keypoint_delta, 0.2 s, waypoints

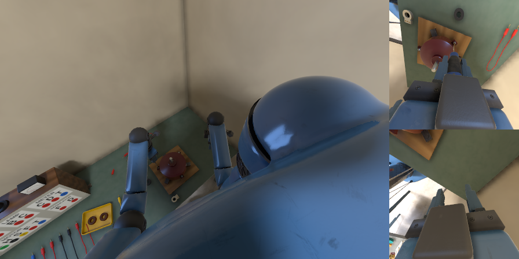R 96 751 417, 0 100 0, 4 0 100, 52. L -230 740 320, 0 100 0, -76 0 65, 30. Base. Camera 951, 0 83 56, 100 0 0

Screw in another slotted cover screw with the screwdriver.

R500500501 L500504499524501506476501495 B500500500
